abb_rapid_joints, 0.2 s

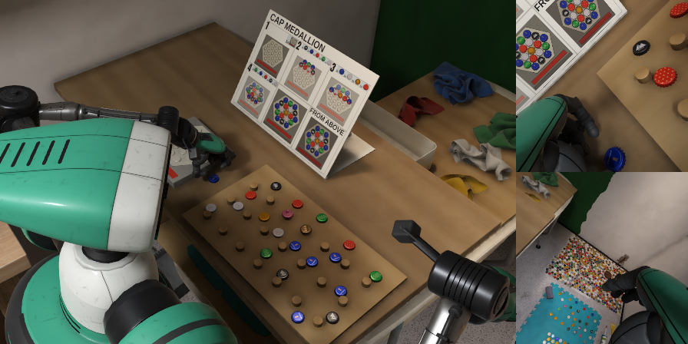R joints 34 107 13 103 106 -87 16, 409 -422 1225, 0 0 -100, 100 0 0, 96, tips 15 -12 123, 21 106 124, 4 106 125, -13 107 122, -28 104 102. L joints 78 95 -80 129 63 -50 39, 440 336 885, -2 0 -100, -100 8 2, 23, tips 16 -20 106, 17 -73 107, 6 -44 74, -10 -41 66, -22 -39 60. Torso joints 222. Base. Camera -70 -586 1914, 41 58 -70, 82 -57 0
T_ROB_R: MoveAbsJ [33.9,106.6,13.0,102.6,106.1,-87.1,15.9], vmax, fine, tool0;
T_ROB_R: g_MoveTo 96.0;
T_ROB_R: Set_thumb [14.9,-12.0,123.1];
T_ROB_R: Set_index [21.1,105.6,124.2];
T_ROB_R: Set_middle [3.9,106.3,125.3];
T_ROB_R: Set_ring [-12.5,106.7,121.6];
T_ROB_R: Set_little [-28.2,104.4,102.2];
T_ROB_L: MoveAbsJ [77.8,95.4,-80.5,128.6,62.5,-49.9,39.2], vmax, fine, tool0;
T_ROB_L: g_MoveTo 23.4;
T_ROB_L: Set_thumb [16.4,-20.1,106.4];
T_ROB_L: Set_index [16.6,-73.5,107.3];
T_ROB_L: Set_middle [6.4,-43.7,73.8];
T_ROB_L: Set_ring [-9.7,-40.7,66.1];
T_ROB_L: Set_little [-21.7,-39.2,59.5];
Set_torso [221.6];
Set_base [0.0,0.0,0.0];

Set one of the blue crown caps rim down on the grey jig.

T_ROB_R: MoveAbsJ [33.8,106.7,13.1,102.6,106.1,-87.0,15.9], vmax, fine, tool0;
T_ROB_L: MoveAbsJ [77.1,95.2,-80.9,127.5,63.4,-48.0,36.4], vmax, fine, tool0;
T_ROB_L: Set_thumb [16.4,-20.0,106.4];
T_ROB_L: Set_index [16.3,-73.3,107.2];
T_ROB_L: Set_middle [6.4,-43.7,73.9];
T_ROB_L: Set_ring [-9.7,-40.6,66.2];
T_ROB_L: Set_little [-21.5,-39.2,59.6];
Set_base [0.1,0.1,0.0];
